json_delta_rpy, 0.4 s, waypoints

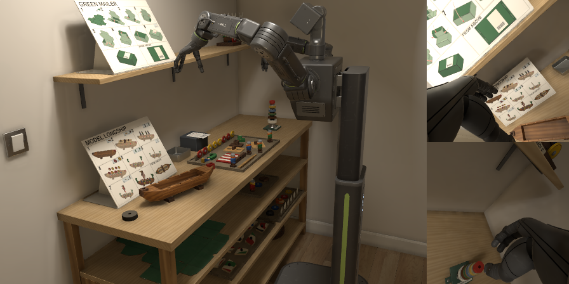R 464 -624 1224, 0 0 -100, 54 -84 0, 26, tips 13 20 105, 20 59 105, 5 59 105, -8 34 56, -18 33 50. L 475 313 1354, 0 0 -100, -100 0 0, 81, tips 13 10 103, 18 -89 104, 3 -90 105, -11 -90 102, -24 -88 86. Base. Camera -268 1746 1574, 40 -87 -30, -91 -40 -4

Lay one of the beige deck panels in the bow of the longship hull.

{"right": {"position": {"x": -0.1, "y": 0.2, "z": 0.2}, "rotation": {"roll": -0.1, "pitch": 0.1, "yaw": 0.0}, "thumb": {"thumb_x": 0.1, "thumb_y": 0.1, "thumb_z": 0.1}, "index": {"index_x": 0.1, "index_y": -0.6, "index_z": 0.0}, "middle": {"middle_x": 0.0, "middle_y": 0.2, "middle_z": 0.1}, "ring": {"ring_x": -0.1, "ring_y": -0.8, "ring_z": -0.1}, "little": {"little_x": -0.6, "little_y": 0.0, "little_z": 0.0}}, "left": {"position": {"x": -0.1, "y": 0.2, "z": 0.1}, "rotation": {"roll": 0.0, "pitch": -0.1, "yaw": 0.0}}, "base": {"forward": -3.0, "left": 110.9, "turn_left": -1.4}}
